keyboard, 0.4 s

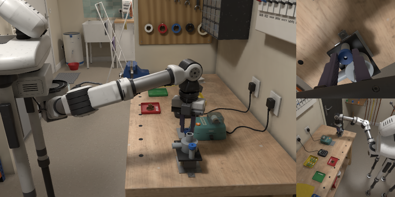R 137 478 858, 0 100 0, 94 0 -34, 25. Base. Camera 597, 0 38 92, 100 1 0

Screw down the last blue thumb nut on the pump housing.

> e51 x10
